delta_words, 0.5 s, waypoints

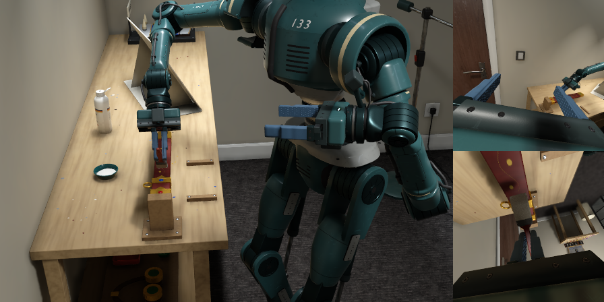R -186 722 1313, 5 71 -70, 100 0 7, 10. L 85 454 948, -96 7 27, 28 13 95, 110. Base. Camera 890, -1 48 88, 100 2 0

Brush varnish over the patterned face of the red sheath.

R left 1 down 8 near 11 tipnear 1 close 9 L right 0 tipaway 0 B500500500
